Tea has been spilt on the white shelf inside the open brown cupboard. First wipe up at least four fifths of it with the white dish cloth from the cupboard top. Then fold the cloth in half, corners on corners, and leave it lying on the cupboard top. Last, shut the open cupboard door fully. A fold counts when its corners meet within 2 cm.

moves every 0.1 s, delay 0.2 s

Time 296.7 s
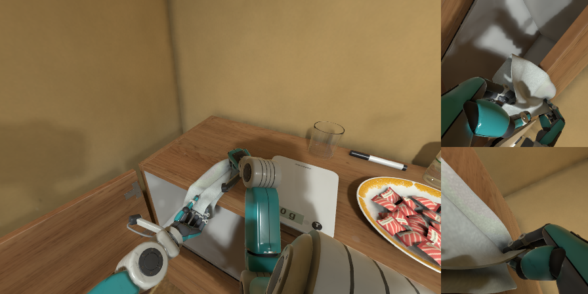C534 R510587352498587550462453580000t509531580i513536583m502536583r492530580l482532572e519594277 L487585320543466584484406470007t510478582i514461583m502460583r492461580l482461572e456563237 E440533

Lt500502500
hold
Lt500503500i500497500m500496500r500497500l500496500
Li500497500
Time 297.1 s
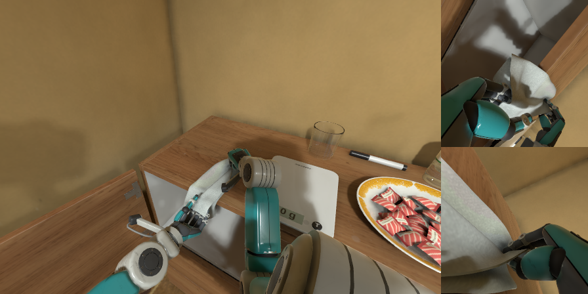C534 R510587352498587550462453580000t509531580i513536583m502536583r492530580l482532572e519594277 L487585320543466584484406470012t510480582i514458583m502458583r492458580l482457572e456563237 E440533

hold
Lm500499500
Lt500503500i500497500m500497500r500497500l500497500
L499499495500500501500m500498500
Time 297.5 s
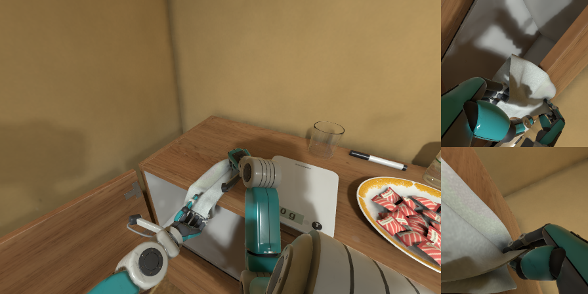C534 R510587352498587550462453580000t509531580i513536583m502536583r492530580l482532572e519594277 L487585320543466584484406470018t510483582i514455583m502455583r492455580l482453572e456563237 E440533

L497500491499500502500t500505500i500496500m500496500r500496500l500496500
L495501488498499503500i500497500r500497500
L493502485498499503500t500504500i500496500m500496500r500496500l500497500
L491501483498498504500e487484497
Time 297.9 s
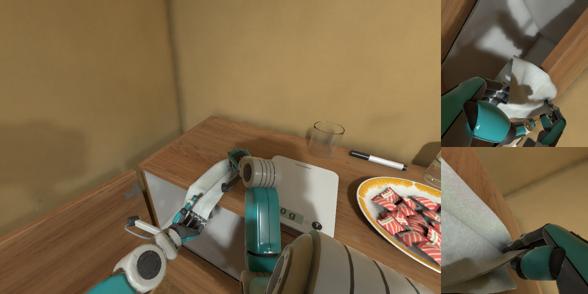C534 R510587352498587550462453580000t509531580i513536583m502536583r492530580l482532572e518594277 L487586319543467584485406470024t510486582i514452583m502452583r492452580l482450572e454561236 E440533

L491500483497496506500t500503500i500497500m500498500r500497500l500498500e489479498
L489498483497493508500m500499500l500498500e492472500
L486496482496491510500m500498500l500498500e495468501
L485494481496490513500i500499500r500499500e502462504
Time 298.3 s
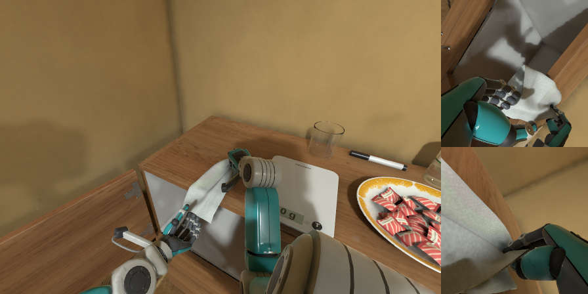C534 R510587352498587550462453580000t509531580i513536583m502536583r492530580l482532572e519594277 L483587313542473586492404473031t510490582i514448583m502448583r492448580l482447572e449553235 E440533

Re499499502 L486494482496490513500e519452511
L490496488497493508500e523464512
L495498495499497503500e512485505
Le502499501
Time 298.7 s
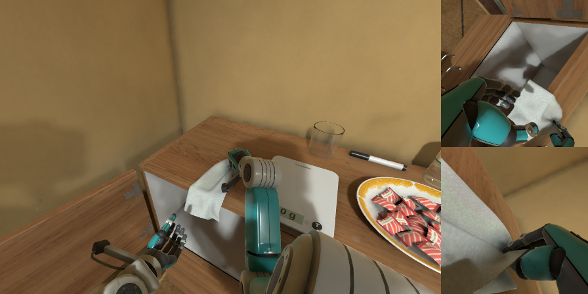C533 R509585352498587550461453579000t509531580i513536583m502536583r492530580l482532572e519592277 L476583305533484593512403479034t510491582i514447583m502446583r492446580l482445572e451533237 E440533

hold
L501499499
hold
L501499500
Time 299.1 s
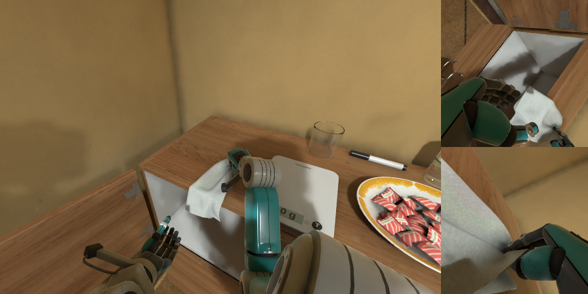C534 R510587352498587550462453580000t509531580i513536583m502536583r492530580l482532572e518594277 L475585305531486594515403481034t510491582i514447583m502446583r492446580l482445572e454531239 E440533

L501499500
L501499500
hold
hold
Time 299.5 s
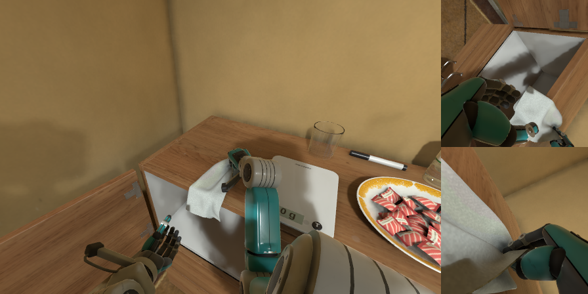C534 R510587352498587550462453580000t509531580i513536583m502536583r492530580l482532572e519594277 L475585305531486594515403481034t510491582i514447583m502446583r492446580l482445572e454531239 E440533

hold
hold
hold
R500500499 L500498498
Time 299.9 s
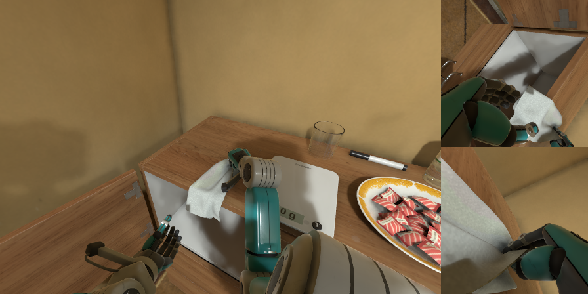C534 R510587352498587550462453580000t509531580i513536583m502536583r492530580l482532572e519594277 L475585305531486594515403481034t510491582i514447583m502446583r492446580l482445572e454531239 E440533

Re499495498 L500494498e498498499
Re499491495 L501489499e499494499
R501500498e500488493 L501486499e499490499
Re500486493 L501484498e499488498
